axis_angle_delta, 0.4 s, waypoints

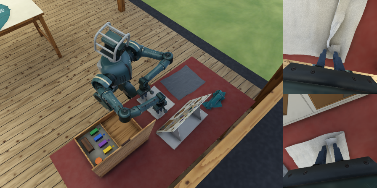R 472 -82 30, 0 0 -100, -35 -94 0, 23. L 293 -20 30, 1 -1 -100, -34 -94 0, 23. Base. Camera 803 -847 1485, -31 48 -82, 86 50 -3

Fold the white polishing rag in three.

right position: 0.0 0.0 0.0; rotation: 1.00 -0.08 -0.04 0.2
left position: 0.1 0.0 0.0; rotation: 0.60 -0.77 -0.20 0.3
base: 0.0 0.0 0.0
